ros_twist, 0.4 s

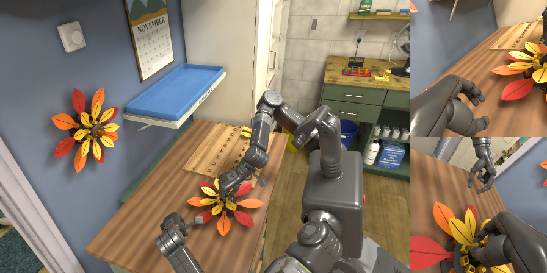R 425 62 87, 13 -3 -99, 73 68 8, 0, tips 16 38 124, 17 58 125, 7 45 63, -11 43 56, -22 41 51. L 533 249 64, -8 -37 -93, -78 60 -17, 26, tips 15 -26 124, 24 -68 126, 6 -67 125, -10 -40 66, -21 -39 60. Base. Camera 145 752 920, 38 -73 -57, -90 -42 -6

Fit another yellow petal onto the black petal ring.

right_twist: {linear: {x: 0.000, y: 0.000, z: -0.020}, angular: {x: 0.00, y: 0.00, z: 0.00}}
right_gripper: {position: 0.000}
right_thumb: {thumb_x: 0.000, thumb_y: 0.000, thumb_z: 0.000}
right_index: {index_x: 0.000, index_y: 0.000, index_z: 0.000}
right_middle: {middle_x: 0.000, middle_y: 0.000, middle_z: 0.000}
right_ring: {ring_x: 0.000, ring_y: 0.000, ring_z: 0.000}
right_little: {little_x: 0.000, little_y: 0.000, little_z: 0.000}
left_twist: {linear: {x: -0.001, y: 0.000, z: 0.000}, angular: {x: 0.00, y: 0.00, z: 0.00}}
left_gripper: {position: 0.026}
left_thumb: {thumb_x: 0.000, thumb_y: 0.000, thumb_z: 0.000}
left_index: {index_x: 0.000, index_y: 0.000, index_z: 0.000}
left_middle: {middle_x: 0.000, middle_y: 0.000, middle_z: 0.000}
left_ring: {ring_x: 0.000, ring_y: 0.000, ring_z: 0.000}
left_little: {little_x: 0.000, little_y: 0.000, little_z: 0.000}
cmd_vel: {linear: {x: 0.000, y: 0.000}, angular: {z: 0.000}}
